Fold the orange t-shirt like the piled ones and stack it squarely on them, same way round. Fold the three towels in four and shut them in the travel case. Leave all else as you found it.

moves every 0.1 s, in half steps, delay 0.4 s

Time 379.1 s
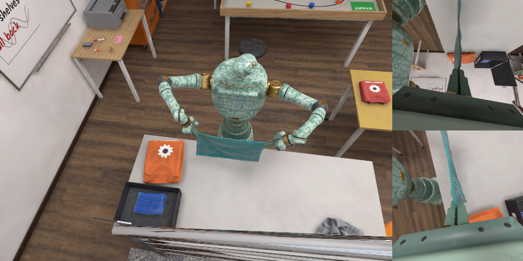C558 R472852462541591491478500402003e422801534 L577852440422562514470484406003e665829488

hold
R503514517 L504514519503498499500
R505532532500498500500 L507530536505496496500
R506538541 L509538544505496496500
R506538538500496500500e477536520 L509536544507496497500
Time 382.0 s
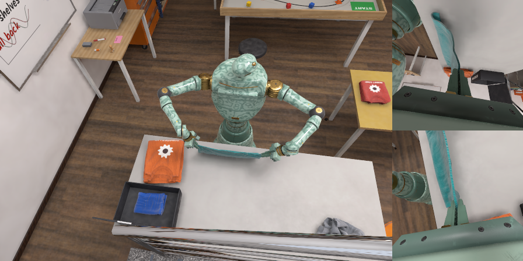C558 R471889458541591492482500402003e419820526 L577888438428568514475494403003e663839485

R493522467 L493522467
R493522467 L493522467
R493522467 L496522466499500497500
R493522467 L495522465e469524482
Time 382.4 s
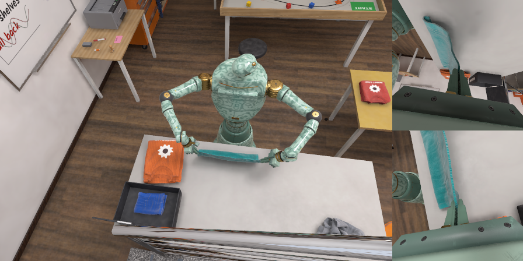C558 R469895450541591492482500402003e423823519 L575894430429570514475494403003e657841479

R493522467 L493522467e468532483
R494520469 L494522469e468530486
R496512481500500500500 L498512482e480516491
L499504494
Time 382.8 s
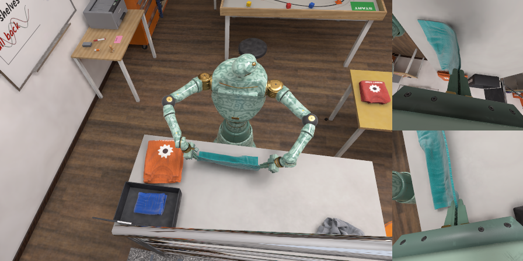C558 R468900442541591492482500402003e427827513 L574899422430570514475494403003e651844475

hold
hold
hold
hold
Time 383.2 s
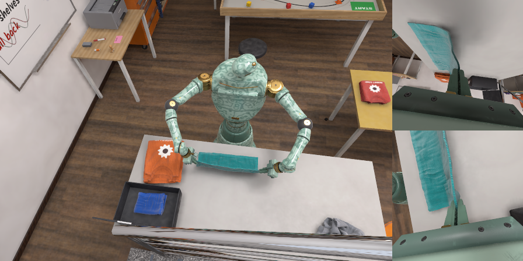C558 R467904436541591492481500402003e431830508 L572903416430570514475494403003e645849472

L502498501
hold
hold
hold
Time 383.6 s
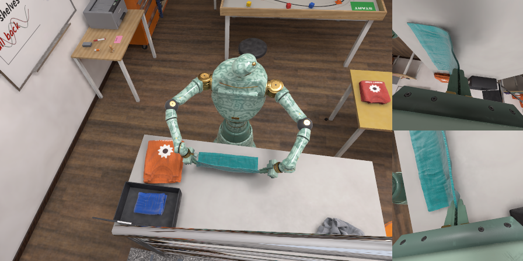C558 R467904436541591492481500402003e431830508 L572903416430570513475494403003e645849472

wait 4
R502506511494500501500 L502506516494500498500
R502514523489500502500 L503514528488500499500
R502516530484498502500 L503516536486500500500
R502516530484498502500e472494534 L504516534486500500500
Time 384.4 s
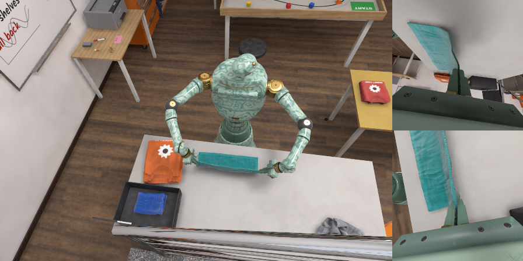C558 R467904436541591492481500402003e431830508 L572903416430570513475494403003e645849472

R503522531486500503500e473500533 L504522537486500500500
R505526532486500503500e475504534 L505528539486500500500
R506530538483500503500 L504532544486498500500
R506528538482500502500 L504528544483498500500
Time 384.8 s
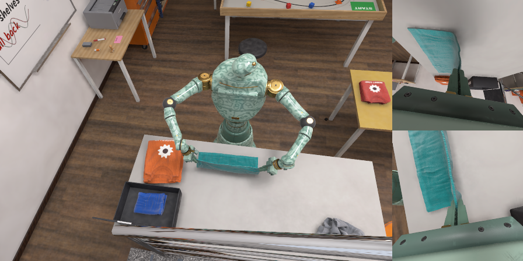C558 R467907440540590485481492402003e427831513 L573906421431572507475486404003e650850475

R505530539484498502500 L504530544483500500500
R504530537484498502500 L505530542486500500500
R504532534486500503500e483522529 L505532539487500498500
R505532532488500504500e484526530 L504532537487500498500
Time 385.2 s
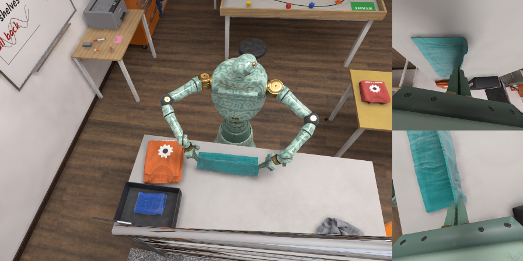C558 R468913448538589475481481404003e421831520 L574912430431572499476475406003e657851482

R505532532489500502500e489522524 L505532535488500499500
R506530531487500501500e489524527 L504532534487498501500
R505534532487500501500e488532528 L504534537488498499500
R504530529489500502500e490532529 L504530534488498499500
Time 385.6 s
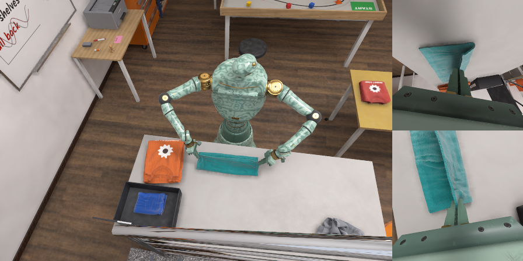C558 R469920455536587466482471406003e417834527 L575919438431572491476466409003e663852488

R502528526492500502500e494524520 L504528529491500499500
R501522520492500502500e496520517 L504524522492500497500
R504524519494500501500 L504524519494498498500
R504522519494500501500 L505522518494498498500
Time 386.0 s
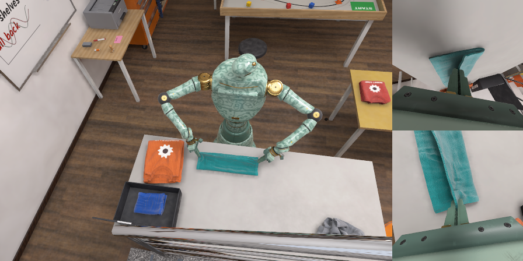C558 R470927462535584459483463409003e415840532 L576926445431571484477458412003e666854492

R501522520494500501500 L505522518494498498500
R502520518494500501500 L503520517494498498500
R502514511 L502514511497500498500
hold
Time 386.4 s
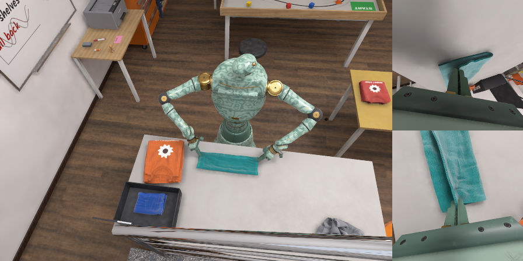C558 R471932466535582455483459411003e414844536 L576931450432570480477454414003e667855494

hold
hold
hold
hold
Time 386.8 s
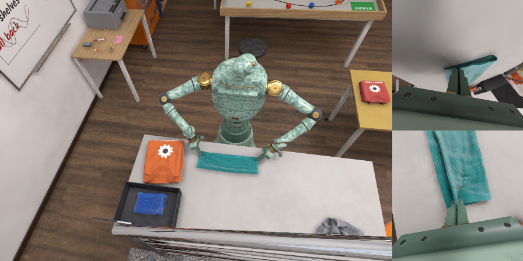C558 R472935469534581453483456412003e413848539 L577935453433571478477451416003e668857496

hold
L501500498
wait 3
R501502506494500501500 L501502506494500501500
R502502511492500502523 L502504511492500502524
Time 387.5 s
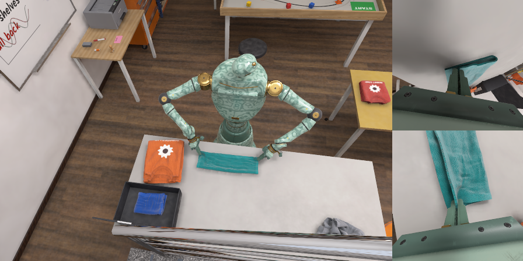C558 R472936469534581453483456412003e413848539 L577935453433571478477452416003e667857496

R501498510 L502500511
R499494504 L501494506
R501496503
R501494503 L502494501
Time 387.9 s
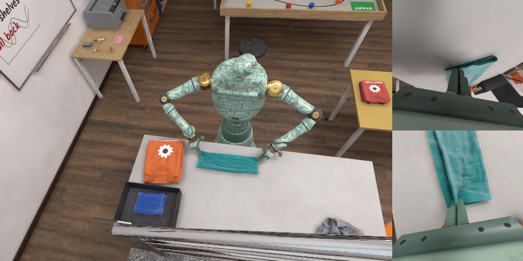C558 R472936470534581452484454413004e413849540 L577935453433570476477450417003e668857496

R494480506506502502500 L513480502503500499500
R486464510512504503500 L524462504508500498500
R483454510515504503500 L528454505510500499500
R486456510517504504524 L529454503508500498514
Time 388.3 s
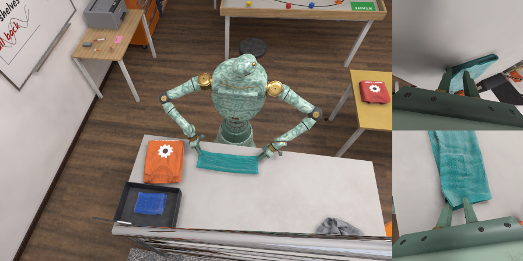C558 R472935471534580450484453413026e413850542 L577935454432570475477449417027e668858498

R493468503518514502500 L531454497509504494500
R499480494519526501500 L534452489509508489500
R502486489518530498500e507488471 L536452486509508489500
R502486489517532500500 L536452486508508488500
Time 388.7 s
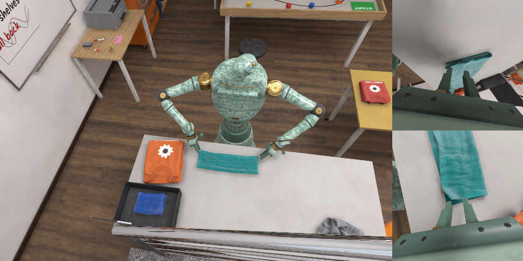C558 R469928472531584456482460410026e412844543 L582927455433571479477453415027e671852500

R501486488519532501500 L539452485508508488500
R502486489519532501500 L537452484508508488500
R502488489517532500500 L537454484509508487500
R501486488517532500500 L536452486509510487500
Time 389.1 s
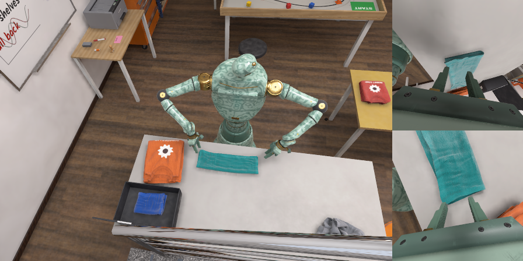C558 R469924471524590463466472410050e412841540 L590918453438577486470460413041e674846503

R501486488517530500500 L539452485508510488500
R502486489519530501500 L537454484508508488510
R502488489520532499500 L532458485499510490500
R501488488518532498500 L526464486493514493500
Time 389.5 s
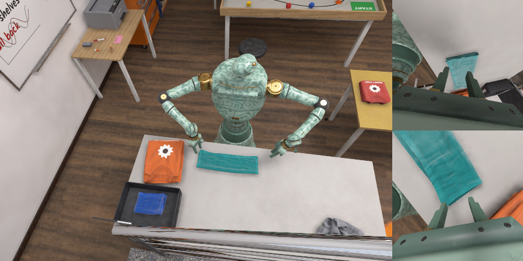C558 R469921469516594471446484418050e414839533 L598908449445583494461468413041e675842504

R499486490517530500500 L527468489489516495500
R501486491517530500514 L526466486487516494500
R504494491514534500500 L526466486487516494500
R505502489510536499500 L526466486487516494500
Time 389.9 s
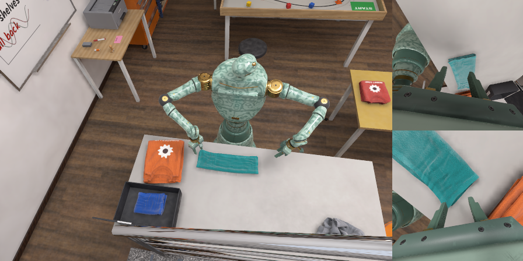C558 R469918466511598482428495431050e417838527 L605898446451587500453473416051e675839504

R505504489506534499500 L526468486487516494500
R505502489506534499500 L526468486487516494500
R505502489506536499500e511498483 L526466486487516494500
R507504490506536499500 L525468488489514495500
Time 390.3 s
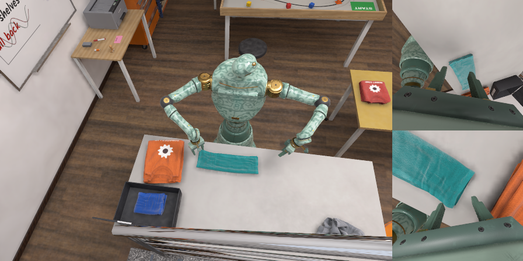C558 R470917464508599491414502450064e420837521 L610891443454589497442468425051e676838505

R507504490506534499500 L514480493492510497500
R505504489507534497500
R505502489507536497500 L500500500
R507502490506536499500
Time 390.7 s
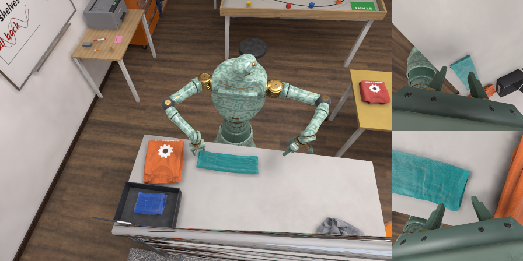C558 R471917462507599493405505471064e423838518 L615885440457590494434464434051e677836506

R507502490506534499500
R507502490506532499500
R502502494504522501500
R501502498
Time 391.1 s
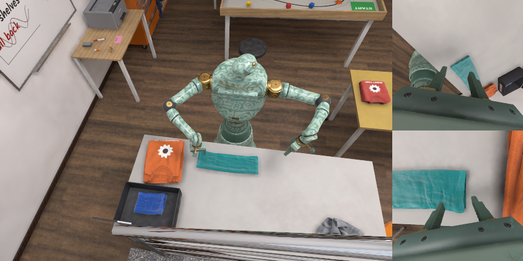C558 R472918459507600496400507500064e425839515 L617883439458591493430463439051e677836506

R500500500500500500500
hold
R504498501500500500512
R531502497
